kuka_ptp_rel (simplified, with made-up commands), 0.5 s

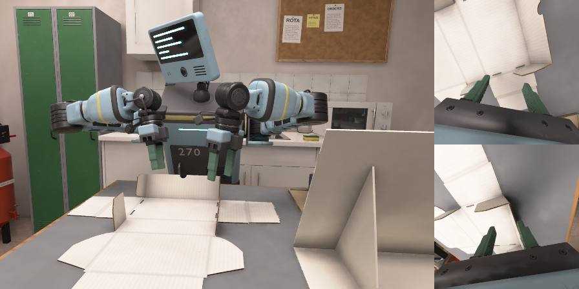R joints 127 38 -77 122 91 -89 -1, 453 -96 103, 21 21 -96, -98 10 -20, 46. L joints 137 27 -93 87 -72 89 -60, 548 98 108, -2 -12 -99, -86 52 -5, 70. Torso joints 330. Base. Camera 1279 123 300, -99 -5 -15, -5 100 2

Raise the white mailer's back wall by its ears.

R: PTP_REL {A1 3.08, A2 -8.40, A3 -3.56, A4 -23.03, A5 5.00, A6 -9.71, A7 18.47}
L: PTP_REL {A1 -3.15, A2 -12.41, A3 0.88, A4 -27.74, A5 -2.78, A6 7.88, A7 -47.01}
L: GRIP(56.4)
